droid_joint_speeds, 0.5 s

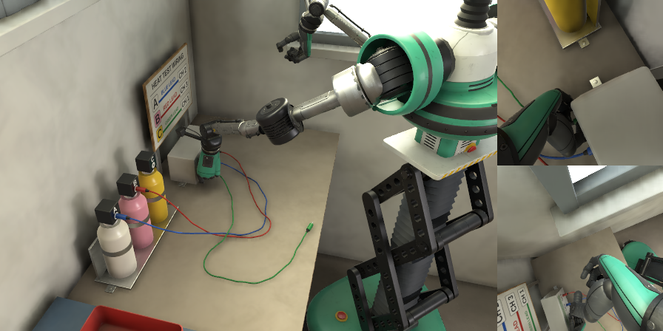R joints 53 -18 -33 71 10 -101 144, 563 139 381, 41 69 -59, 7 -67 -74, 14, tips 17 26 106, 17 68 108, 7 43 74, -10 40 66, -21 39 60. L joints 44 41 -59 40 66 -55 140, 536 461 28, 59 -30 -75, 56 -51 65, 0, tips 16 -36 105, 18 -56 108, 6 -45 63, -10 -43 56, -22 -42 51. Torso joints 395. Base. Camera -610 951 989, 69 -40 -60, -50 -86 0

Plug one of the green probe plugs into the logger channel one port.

[0.00, 0.00, 0.00, -0.01, 0.00, 0.01, 0.00, 0.85, 0.000, 0.000, 0.000, 0.000, 0.000, 0.000, 0.000, 0.000, 0.000, 0.000, 0.000, 0.000, 0.000, 0.000, 0.000, 0.02, -0.03, 0.01, -0.06, 0.01, 0.00, -0.04, 0.97, -0.006, 0.035, 0.020, -0.008, -0.039, 0.023, 0.000, 0.000, 0.000, 0.000, 0.000, 0.000, 0.000, 0.000, 0.000, 0.000, -0.001, 0.000, 0.001]
